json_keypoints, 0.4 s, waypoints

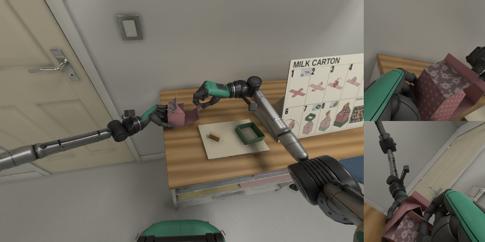R 545 -70 96, 3 68 -73, -4 73 68, 0, tips 18 38 106, 19 50 108, 7 45 63, -10 43 56, -22 42 51. L 538 26 30, 2 -92 -40, -99 5 -16, 45, tips 15 -7 124, 15 -91 126, 7 -43 70, -10 -41 62, -21 -40 56. Base. Head -2 41. Camera 140 -3 450, 67 -2 -74, -3 -100 0
{"right": {"points": [541.0, -152.5, 183.2, 545.2, -77.7, 88.9, 544.3, -63.1, 102.6], "thumb": [17.5, 37.9, 106.0], "index": [19.3, 50.3, 107.8], "middle": [6.9, 44.5, 62.8], "ring": [-10.1, 42.6, 55.8], "little": [-22.0, 41.6, 50.7]}, "left": {"points": [535.4, 135.5, 77.9, 506.0, 27.2, 24.5, 569.9, 24.2, 34.7], "thumb": [15.3, -7.1, 123.7], "index": [15.3, -90.6, 126.1], "middle": [6.6, -43.4, 69.8], "ring": [-10.2, -40.7, 61.7], "little": [-21.3, -40.0, 55.8]}, "base": [0.0, 0.0, 0.000], "head": [-0.030, 0.709]}

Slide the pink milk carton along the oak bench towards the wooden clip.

{"right": {"points": [542.2, -168.7, 183.2, 546.2, -94.2, 88.7, 545.3, -79.1, 102.8], "thumb": [17.5, 36.8, 106.1], "index": [19.2, 51.3, 107.9], "middle": [6.9, 44.5, 62.7], "ring": [-10.2, 42.8, 55.7], "little": [-21.0, 40.8, 52.1]}, "left": {"points": [535.7, 135.2, 77.9, 506.8, 26.8, 24.5, 569.6, 23.9, 34.6], "thumb": [15.5, -8.0, 123.8], "index": [14.8, -89.8, 125.8], "middle": [6.6, -43.4, 70.6], "ring": [-10.3, -40.7, 61.5], "little": [-21.5, -40.2, 55.8]}, "base": [0.1, -0.1, 0.000], "head": [-0.033, 0.709]}
